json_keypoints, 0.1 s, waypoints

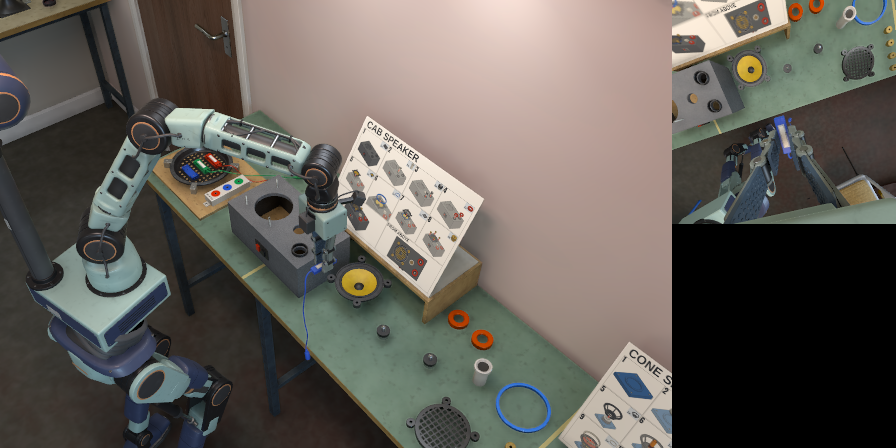R 258 -475 359, 1 0 -100, -31 -95 0, 16. Base. Camera -549 -1074 1532, 56 40 -72, 58 -81 1
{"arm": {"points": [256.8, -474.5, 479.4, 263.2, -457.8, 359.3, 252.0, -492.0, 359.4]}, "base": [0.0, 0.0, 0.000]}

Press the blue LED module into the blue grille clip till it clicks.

{"arm": {"points": [270.0, -441.8, 549.4, 272.0, -431.2, 429.4, 268.8, -451.2, 429.3]}, "base": [0.0, -0.2, 0.001]}
